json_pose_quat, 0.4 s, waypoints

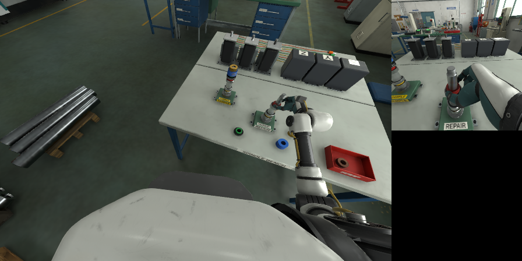R 566 -376 168, 49 46 -74, 81 -56 19, 16, tips 27 26 123, 16 70 125, 7 45 63, -10 42 56, -22 42 51. Base. Camera 48 5 694, 51 6 -86, 11 -99 0
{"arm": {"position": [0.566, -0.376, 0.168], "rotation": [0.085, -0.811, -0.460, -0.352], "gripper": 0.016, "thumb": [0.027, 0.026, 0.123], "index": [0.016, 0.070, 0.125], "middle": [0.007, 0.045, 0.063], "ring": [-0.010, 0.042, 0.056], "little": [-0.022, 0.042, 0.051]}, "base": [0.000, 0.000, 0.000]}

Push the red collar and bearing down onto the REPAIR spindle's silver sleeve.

{"arm": {"position": [0.567, -0.376, 0.161], "rotation": [0.136, -0.830, -0.442, -0.313], "gripper": 0.021, "thumb": [0.028, 0.021, 0.123], "index": [0.016, 0.074, 0.126], "middle": [0.007, 0.044, 0.064], "ring": [-0.009, 0.042, 0.056], "little": [-0.022, 0.041, 0.052]}, "base": [0.000, 0.000, 0.001]}
